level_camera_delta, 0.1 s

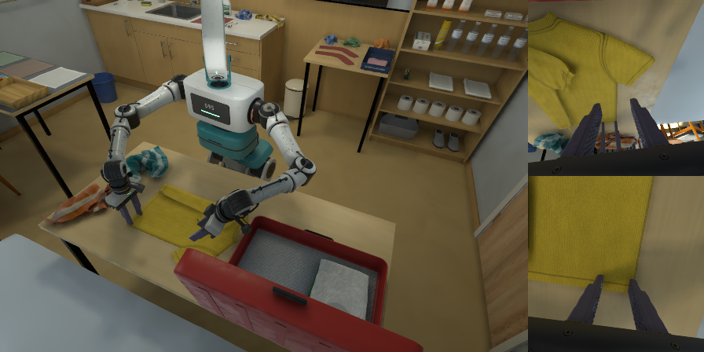R -503 943 741, -1 100 0, -40 -1 -92, 44. L -206 830 596, -60 79 17, -28 -1 -96, 50. Base. Camera 968, 2 69 73, 100 -3 0

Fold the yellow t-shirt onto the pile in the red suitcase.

R500500500 L472492499492506492500 B500500500
